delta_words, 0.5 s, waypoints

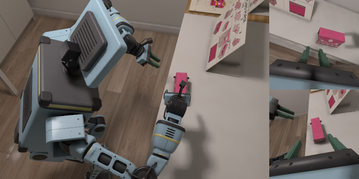R 116 1113 710, 11 65 76, 99 0 -14, 90. L 32 1144 924, 71 70 -9, -13 0 -99, 31. Base. Camera 2050, -7 83 55, 100 8 0

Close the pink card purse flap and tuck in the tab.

done
